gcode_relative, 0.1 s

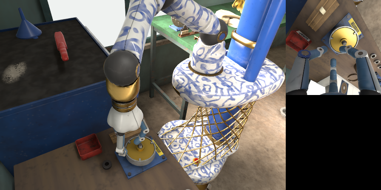R 542 293 888, 1 0 -100, -41 91 -1, 37, tips 0 -27 147, 23 13 147, -23 13 147. Camera 634 645 1366, -29 -71 -64, -93 37 0

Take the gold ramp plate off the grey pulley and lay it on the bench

G91 G1 X-12.0 Y1.0 Z-4.0 A-0.2 B0.1 C-9.9 S37.3
